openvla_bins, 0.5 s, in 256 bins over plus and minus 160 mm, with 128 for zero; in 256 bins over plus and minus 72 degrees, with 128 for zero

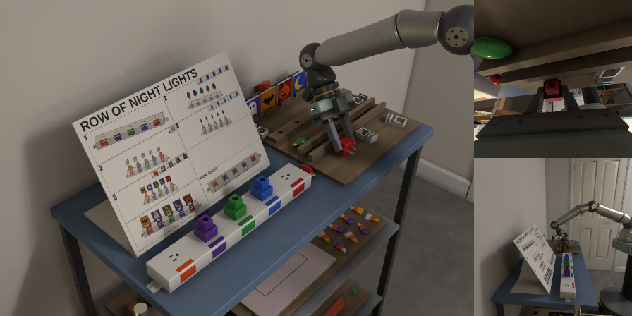R 268 -36 1364, 34 94 5, 82 -32 47, 35. Base. Camera 1703, 0 -80 -61

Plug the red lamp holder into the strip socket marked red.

126 101 116 116 84 145 62 128 128 128
